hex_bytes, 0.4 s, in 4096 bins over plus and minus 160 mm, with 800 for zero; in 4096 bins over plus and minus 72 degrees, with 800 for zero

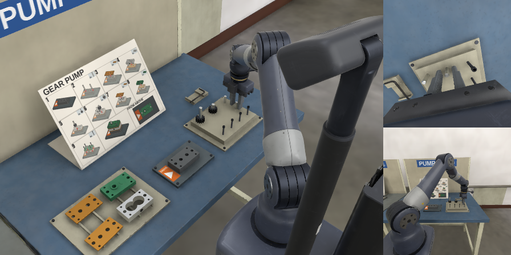R 188 1030 1265, 0 100 -1, 72 -1 -70, 26. Base. Camera 1081, 1 67 74, 100 -2 0

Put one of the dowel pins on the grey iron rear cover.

800800800800800800FFF800800800
